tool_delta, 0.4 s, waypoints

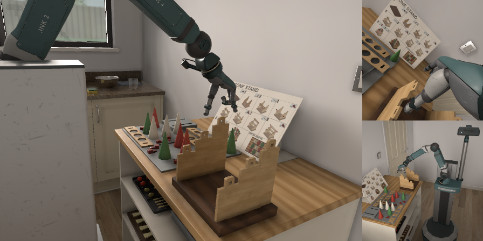R 142 224 819, 0 100 -1, 89 0 46, 71, tips 16 -12 123, 16 105 124, 6 43 74. Base. Camera 473, 1 31 95, 100 -4 0

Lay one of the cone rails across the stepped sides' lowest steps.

R500500500499501500501t500500500i500501500m500500500 B523500507
